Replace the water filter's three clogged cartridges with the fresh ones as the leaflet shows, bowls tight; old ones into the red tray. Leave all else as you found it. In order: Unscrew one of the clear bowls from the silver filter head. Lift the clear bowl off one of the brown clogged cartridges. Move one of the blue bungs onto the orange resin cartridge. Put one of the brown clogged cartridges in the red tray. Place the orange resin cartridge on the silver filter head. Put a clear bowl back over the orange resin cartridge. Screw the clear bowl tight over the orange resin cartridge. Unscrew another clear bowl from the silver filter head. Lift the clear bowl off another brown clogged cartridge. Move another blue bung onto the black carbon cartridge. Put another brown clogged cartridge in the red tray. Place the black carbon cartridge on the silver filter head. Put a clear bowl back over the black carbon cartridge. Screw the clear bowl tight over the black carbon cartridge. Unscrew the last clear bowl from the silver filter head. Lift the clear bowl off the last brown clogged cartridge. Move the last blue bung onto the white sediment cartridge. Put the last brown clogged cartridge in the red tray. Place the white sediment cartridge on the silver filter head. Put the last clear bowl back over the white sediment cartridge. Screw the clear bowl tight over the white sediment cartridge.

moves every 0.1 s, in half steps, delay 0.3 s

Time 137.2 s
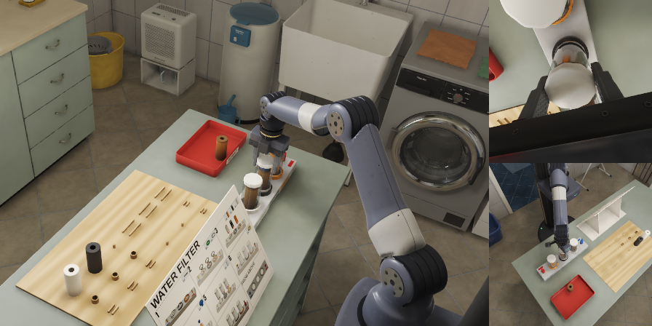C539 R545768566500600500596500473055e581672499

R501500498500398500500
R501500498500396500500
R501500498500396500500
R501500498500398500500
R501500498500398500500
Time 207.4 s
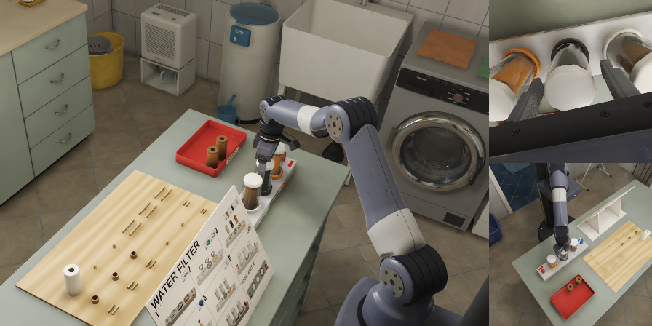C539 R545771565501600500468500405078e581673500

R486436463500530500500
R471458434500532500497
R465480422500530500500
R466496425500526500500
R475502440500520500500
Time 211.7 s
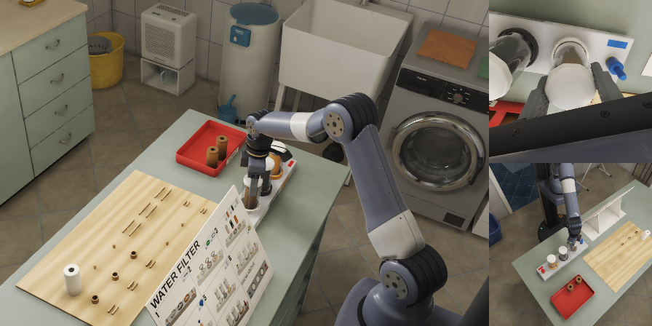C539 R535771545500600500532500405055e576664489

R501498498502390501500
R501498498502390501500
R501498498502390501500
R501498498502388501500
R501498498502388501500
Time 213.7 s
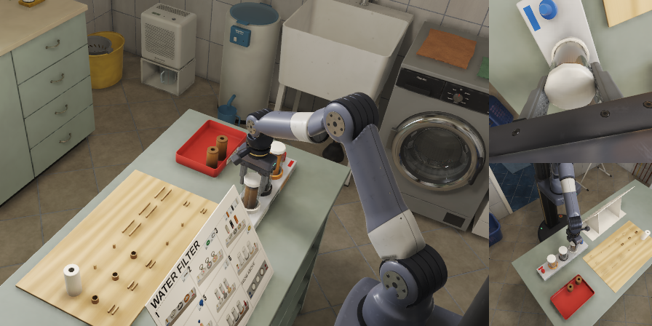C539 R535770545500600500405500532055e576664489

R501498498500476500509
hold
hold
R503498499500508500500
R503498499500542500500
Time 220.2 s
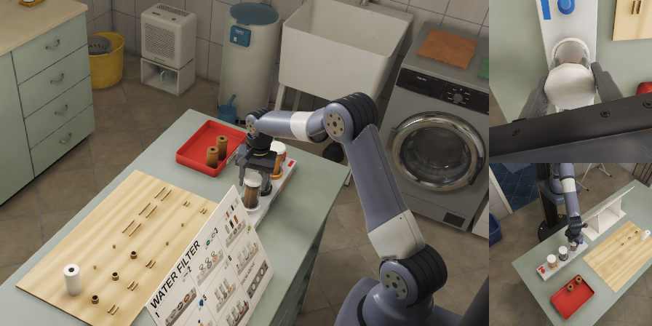C539 R535770545501600500400501490055e576664489

R501498498499476502509
hold
hold
R501498498500508500500
R501498498500546500500
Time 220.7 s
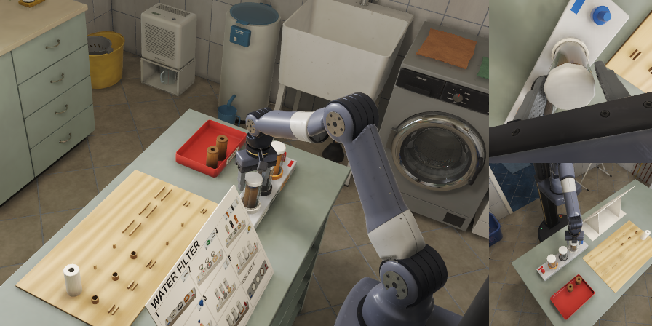C539 R535770545500600500409500458064e576664489

R501498498500586500500
R503498499500606500500
R503498499500612500500
R503498499500610500500
R501500498500610500500
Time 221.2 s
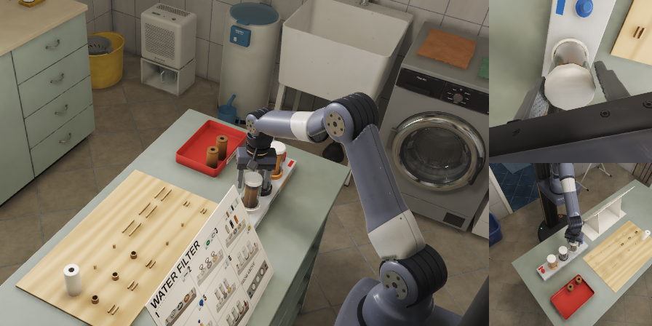C539 R535769545500600500401500511064e576664489

R501500498500612500500
R501498498500610500500
R503498499500610500500
R503498499500610500500
R502498501500610500500
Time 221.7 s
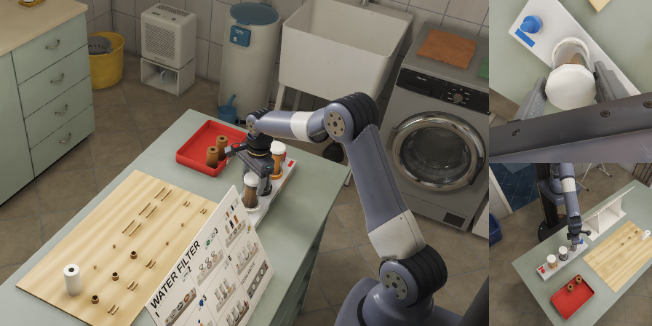C539 R535770545500600500459500591064e576664488

R500498500500612500500
R501500498500610500500
R501500498500610500500
R501498498499610502500
R503498499499610502500
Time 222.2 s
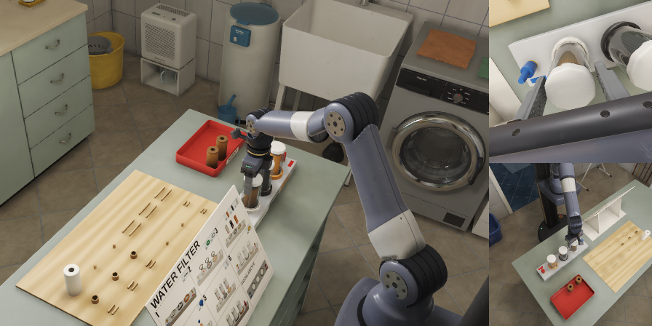C539 R535770545500600500558500581064e576664488

R503498499500612500500
R501498498500610500500
R501498498500608500500
R503498499500612500500
R503500499500612500500
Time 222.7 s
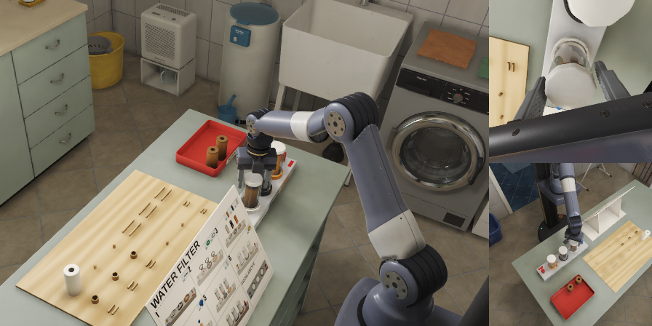C539 R535769545500600500600500492064e576664488

R501500498500606500500
R501498498500582500500
R500498500500552500500
R502498501500524500500
hold
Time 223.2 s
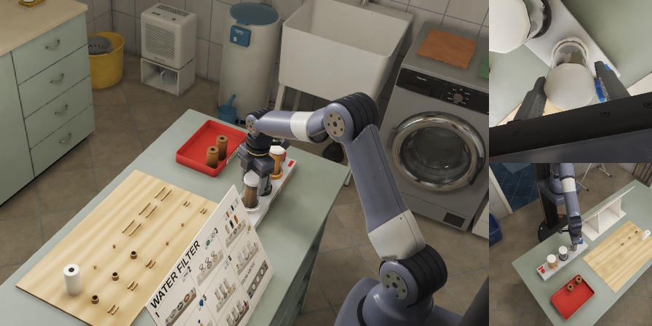C539 R535770545500600500551500414064e576664488

R501498498502502501500
R501498498502500501460
R501498498500500500460
R503500499500500500460
R503500499499500502460
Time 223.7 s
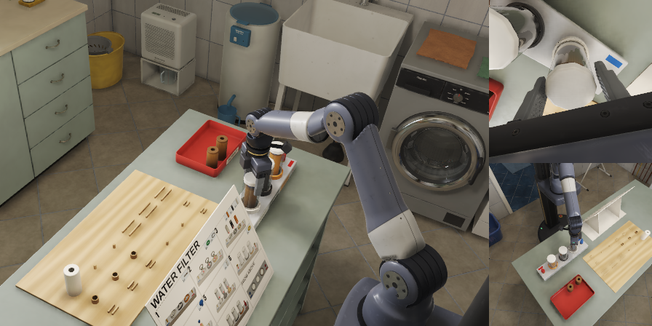C539 R535769545500600500541500409058e576664488

R503500499500500500490
R503500499500500500490
R503500499500498500490
hold
R503500499500500500500
hold
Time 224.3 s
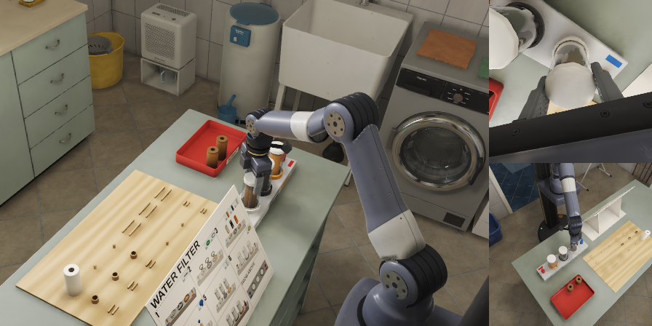C539 R535769545500600500541500409055e576664488

hold
R503500499500454500500
R503500499500408500500
R503500499500390500500
R503500499500390500500
R503500499500388500500
R501500498500390500500
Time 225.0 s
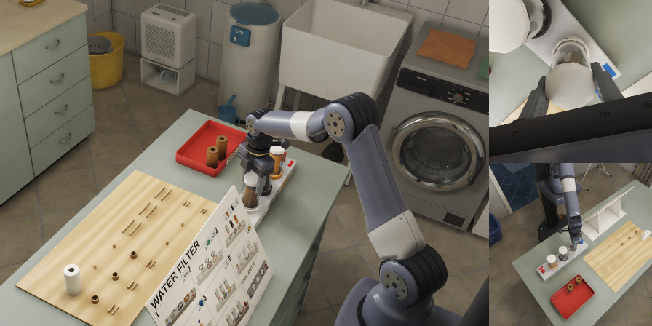C539 R535769545500600500575500434055e576664488

R500500500500388500500
R500500500500390500500
R500500500500390500500
R500500500500388500500
R500500500500388500500
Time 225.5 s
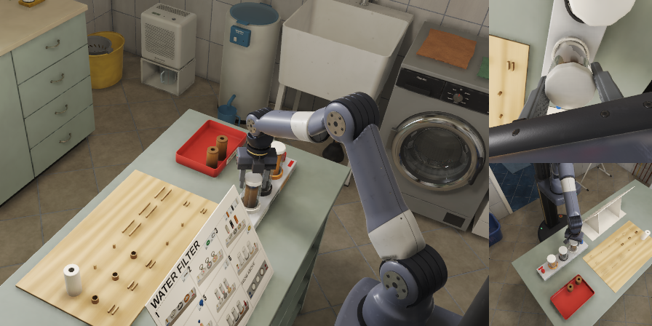C539 R535769545500600500595500532055e577664488

R500500500500390500500
R500500500500388500500
R501500498500390500500
R501500498500390500500
R499500497500388500500
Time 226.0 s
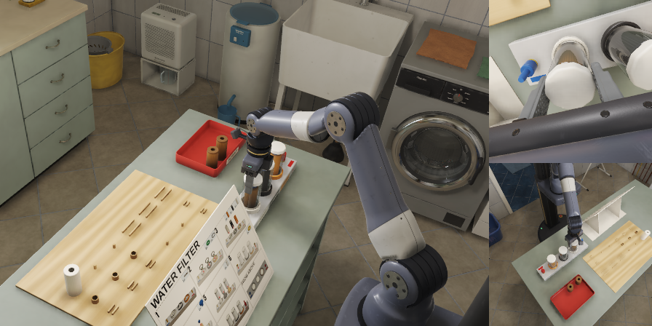C539 R535769545500600500510500600055e577664488

R499500497500390500500
R499500497502388501500
R501500498502390501500
R501500498500390500500
R501500498500390500500
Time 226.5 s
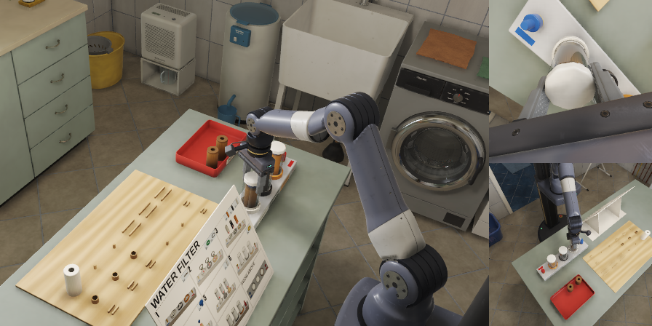C539 R535769545500600500426500567055e577664488

R501500498502394501500
R501500498500416500500
R501500498500448500514
R502500496500474500509
R501498498
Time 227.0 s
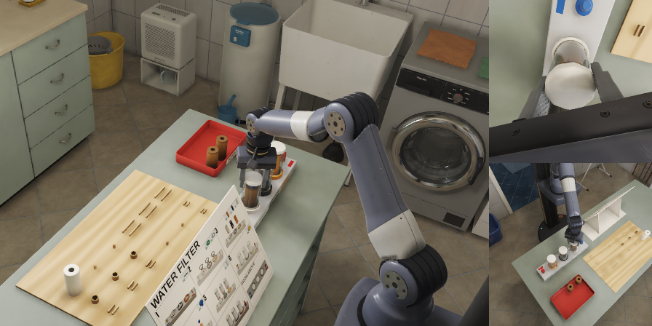C539 R535769545500600500403500474055e576664488

hold
R500498500501508503500
R501498498501544503500
R503498499500584500500
R503498499498602499500
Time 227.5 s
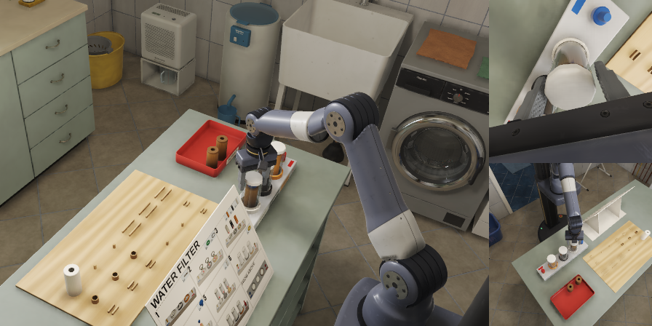C539 R535769545500600500409500458064e576663488

R501500498500604500500
R501498498500604500500
R501498498500604500500
R502498501500606500500
R503500499500604500500
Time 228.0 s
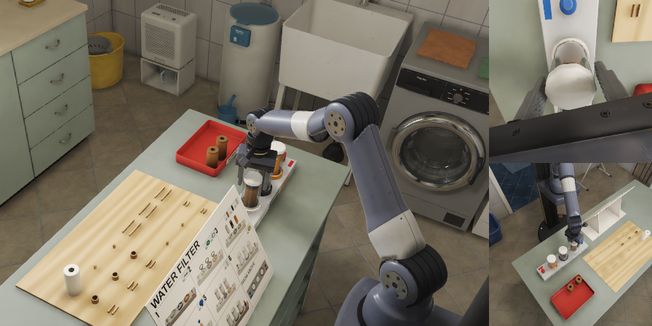C539 R535769545500600500407500537064e577663488

R503500499500606500500
R501498498500606500500
R501498498500606500500
R501498498500606500500
R501498498499606502500
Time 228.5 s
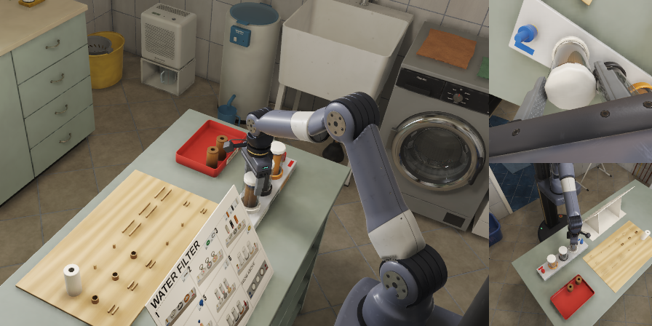C539 R535769545500600500479500598064e577663488

R501498498499604502500
R503498499500604500500
R502500501500606500500
R500500500500604500500
R503498499500606500500
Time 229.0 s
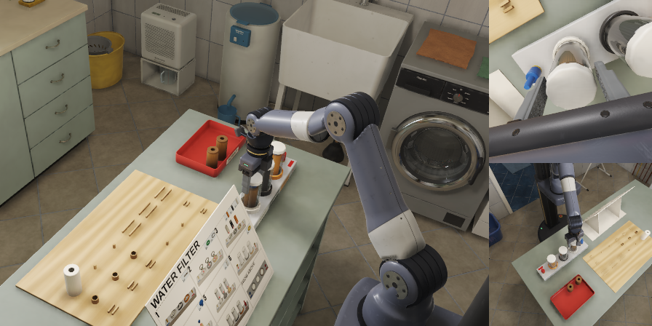C539 R535769545500600500571500570064e577663488

R503498499500606500500
R501498498500604500500
R501498498499606502500
R501498498499604502500
R503498499500606500500
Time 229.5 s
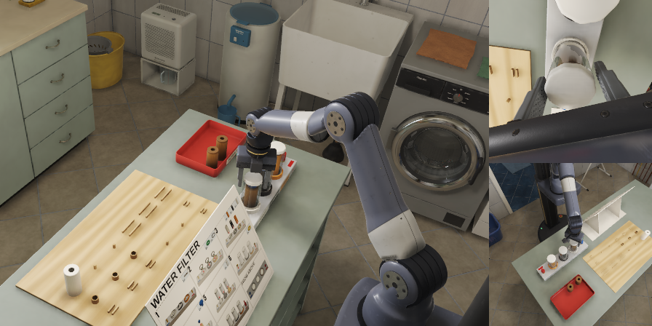C539 R535769545500600500598500479064e576664488

R503500499500604500500
R501500498500606500500
R500498500500602500500
R500498500500578500500
R503498499500550500500
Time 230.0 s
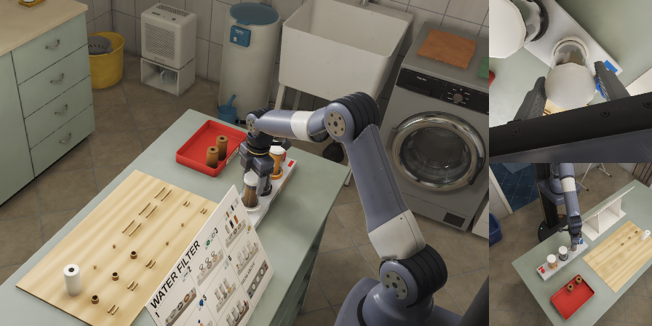C539 R535769545500600500537500407064e577663488

R503498499500524500500
R503498499500508500500
hold
R501500498502500501460
R501500498502500501460
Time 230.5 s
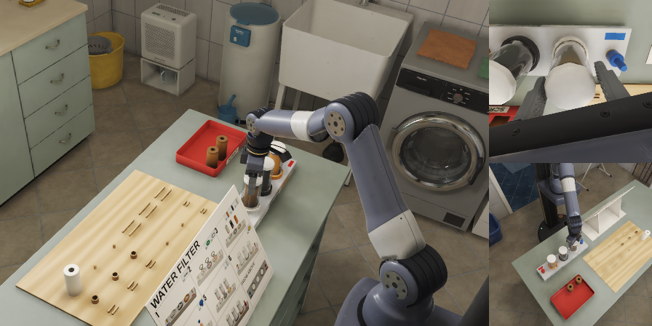C539 R535769545500600500485500401064e577664488

R501498498500500500460
R501498498500498500460
R501498498500498500490
R501498498498500499490
R501498498500500500490
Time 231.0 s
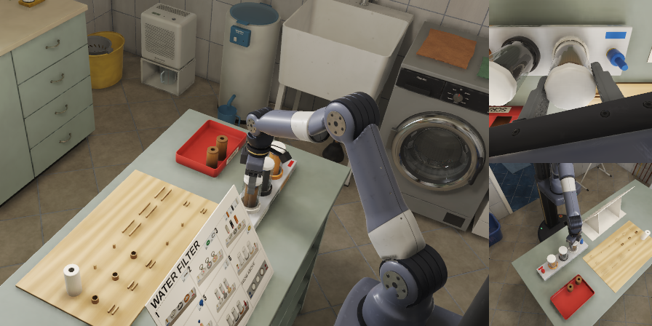C539 R535769545500600500485500401055e577663488

hold
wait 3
R501498498500458500500
R501498498500414500500
R501498498500398500500
R501498498500396500500
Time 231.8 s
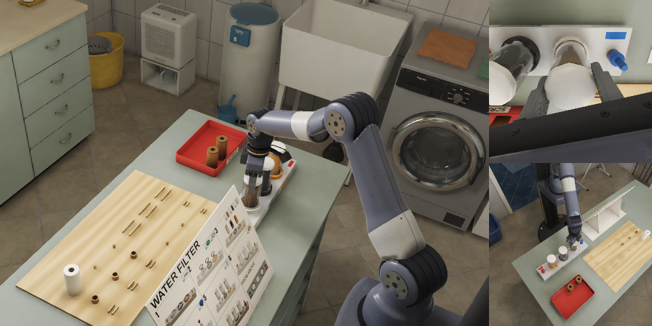C539 R535769545500600500497500400055e577663488

R501498498500396500500
R501498498500398500500
R501498498500398500500
R501498498500398500500
R501498498500396500500
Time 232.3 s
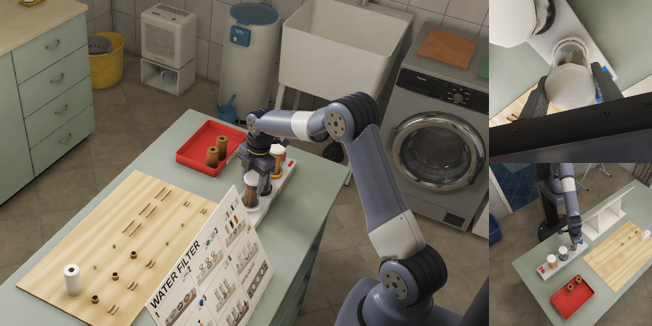C539 R535769545500600500581500441055e577663488

R501498498502396501500
R501498498502398501500
R501498498502396501500
R501498498502398501500
R501498498502398501500
